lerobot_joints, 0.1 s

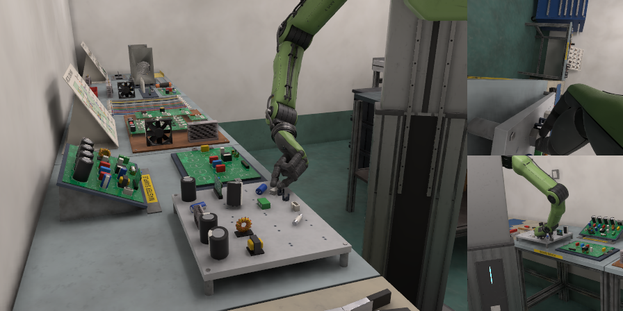R joints -46 38 96 19 -41, 283 -348 22, 77 -36 -53, 42 91 1, 0, tips 15 38 125, 16 56 126, 6 43 74, -10 40 66. Torso joints 833. Base. Camera 1192 -176 414, -90 -28 -33, -29 96 -2
{"j1.pos": -46.0, "j2.pos": 37.8, "j3.pos": 96.1, "j4.pos": 19.1, "j5.pos": -41.3, "grip.pos": 0, "thumb_x.pos": 15.2, "thumb_y.pos": 37.7, "thumb_z.pos": 124.6, "index_x.pos": 16.0, "index_y.pos": 55.8, "index_z.pos": 125.6, "middle_x.pos": 6.4, "middle_y.pos": 43.4, "middle_z.pos": 74.0, "ring_x.pos": -9.9, "ring_y.pos": 40.2, "ring_z.pos": 65.5, "t1.pos": 832.8, "forward.pos": 0.0, "left.pos": 0.0, "turn_left.pos": 0.0}

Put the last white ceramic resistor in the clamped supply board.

{"j1.pos": -45.6, "j2.pos": 37.3, "j3.pos": 95.4, "j4.pos": 19.7, "j5.pos": -41.8, "grip.pos": 0, "thumb_x.pos": 15.3, "thumb_y.pos": 37.5, "thumb_z.pos": 124.7, "index_x.pos": 15.5, "index_y.pos": 56.4, "index_z.pos": 125.7, "middle_x.pos": 6.2, "middle_y.pos": 43.5, "middle_z.pos": 74.3, "ring_x.pos": -9.7, "ring_y.pos": 41.1, "ring_z.pos": 64.8, "t1.pos": 832.8, "forward.pos": 0.0, "left.pos": 0.0, "turn_left.pos": 0.0}
